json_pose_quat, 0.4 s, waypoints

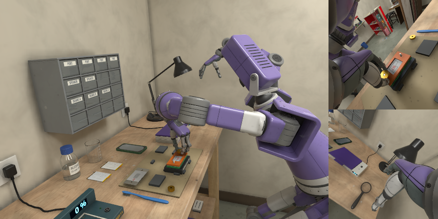R 377 -423 312, 0 0 -100, 100 0 0, 96, tips 15 -12 123, 21 106 124, 4 106 125, -13 107 122. L 464 128 65, -1 -1 -100, 87 -50 -1, 23, tips 15 -27 124, 24 -66 126, 6 -65 125, -10 -43 56. Base. Camera 248 986 497, 30 -92 -26, -96 -29 -8
{"right": {"position": [0.377, -0.423, 0.312], "rotation": [0.000, -0.707, -0.707, 0.000], "gripper": 0.096, "thumb": [0.015, -0.012, 0.123], "index": [0.021, 0.106, 0.124], "middle": [0.004, 0.106, 0.125], "ring": [-0.013, 0.107, 0.122]}, "left": {"position": [0.464, 0.128, 0.065], "rotation": [0.001, 0.865, 0.502, -0.006], "gripper": 0.023, "thumb": [0.015, -0.027, 0.124], "index": [0.024, -0.066, 0.126], "middle": [0.006, -0.065, 0.125], "ring": [-0.010, -0.043, 0.056]}, "base": [0.000, 0.000, 0.000]}

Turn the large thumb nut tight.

{"right": {"position": [0.377, -0.423, 0.313]}, "left": {"position": [0.464, 0.130, 0.065], "rotation": [-0.001, 0.851, 0.526, -0.001], "gripper": 0.029, "thumb": [0.015, -0.024, 0.124], "index": [0.024, -0.068, 0.126], "middle": [0.006, -0.069, 0.125]}}
